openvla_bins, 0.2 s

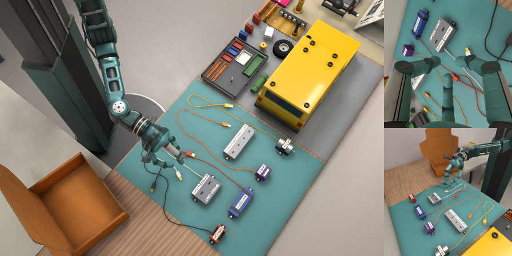R -53 104 1197, 55 63 54, -62 -12 78, 30, tips 0 -23 152, 20 12 152, -20 12 152. Base. Camera 2056, 0 -39 -92

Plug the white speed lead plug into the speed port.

113 135 125 128 131 134 51 128 128 128 128 128 128 128 128 128 134 128 135
